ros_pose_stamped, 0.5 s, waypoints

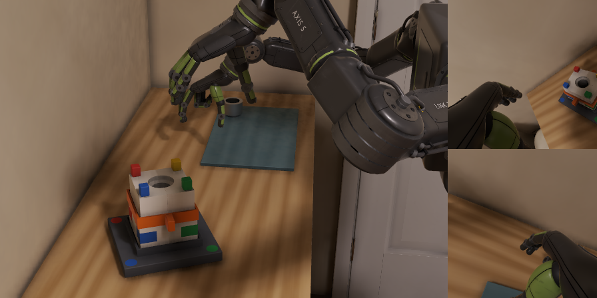R 573 -357 110, 6 25 -97, 99 -15 2, 84, tips 15 -2 124, 23 96 125, 6 96 125, -10 40 66, -22 39 60. L 464 228 409, 0 0 -100, -100 0 0, 96, tips 15 12 123, 21 -106 124, 4 -106 125, -13 -107 122, -28 -104 102. Base. Camera 327 1281 823, 10 -90 -43, -99 -12 0
right_pose: {position: {x: 0.5728, y: -0.3574, z: 0.1096}, orientation: {x: -0.750, y: -0.648, z: -0.107, w: 0.077}}
right_gripper: {position: 0.0836}
right_thumb: {thumb_x: 0.0147, thumb_y: -0.0024, thumb_z: 0.1242}
right_index: {index_x: 0.0235, index_y: 0.0963, index_z: 0.1254}
right_middle: {middle_x: 0.0062, middle_y: 0.0962, middle_z: 0.1250}
right_ring: {ring_x: -0.0099, ring_y: 0.0404, ring_z: 0.0660}
right_little: {little_x: -0.0216, little_y: 0.0390, little_z: 0.0596}
left_pose: {position: {x: 0.4639, y: 0.2277, z: 0.4092}, orientation: {x: 0.707, y: -0.707, z: 0.000, w: 0.001}}
left_gripper: {position: 0.0960}
left_thumb: {thumb_x: 0.0151, thumb_y: 0.0120, thumb_z: 0.1231}
left_index: {index_x: 0.0211, index_y: -0.1056, index_z: 0.1242}
left_middle: {middle_x: 0.0040, middle_y: -0.1062, middle_z: 0.1253}
left_ring: {ring_x: -0.0125, ring_y: -0.1069, ring_z: 0.1215}
left_little: {little_x: -0.0281, little_y: -0.1044, little_z: 0.1022}
base: {forward: 0.0000, left: 0.0000, turn_left: 0.000}

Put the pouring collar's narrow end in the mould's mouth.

right_pose: {position: {x: 0.5478, y: -0.5053, z: 0.0968}, orientation: {x: -0.828, y: -0.558, z: -0.051, w: 0.026}}
right_gripper: {position: 0.0839}
right_thumb: {thumb_x: 0.0146, thumb_y: -0.0024, thumb_z: 0.1241}
right_index: {index_x: 0.0234, index_y: 0.0965, index_z: 0.1254}
right_middle: {middle_x: 0.0063, middle_y: 0.0964, middle_z: 0.1250}
right_ring: {ring_x: -0.0099, ring_y: 0.0403, ring_z: 0.0657}
right_little: {little_x: -0.0210, little_y: 0.0395, little_z: 0.0588}
left_pose: {position: {x: 0.4639, y: 0.2274, z: 0.4092}, orientation: {x: 0.707, y: -0.707, z: 0.000, w: 0.001}}
base: {forward: -0.0001, left: 0.0001, turn_left: 0.000}
